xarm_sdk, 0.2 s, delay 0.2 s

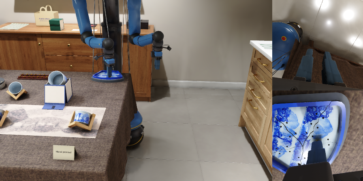R 414 66 821, 0 0 -100, 84 54 0, 0. L 331 399 857, 0 0 -100, 98 21 0, 22. Base. Camera 2149 398 1515, -90 -7 -42, -8 100 0
right.set_servo_cartesian([414.3, 65.9, 820.9, -179.9, 0.0, 122.3])
right.set_gripper_position(0)
left.set_servo_cartesian([331.2, 399.4, 857.5, 179.9, 0.1, 102.3])
left.set_gripper_position(201)
base.move(0.0, 0.0, 0.0)

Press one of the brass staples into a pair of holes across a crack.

right.set_servo_cartesian([413.7, 66.3, 807.1, -179.9, -0.1, 122.3])
left.set_servo_cartesian([331.2, 399.3, 857.5, 179.9, 0.1, 102.3])
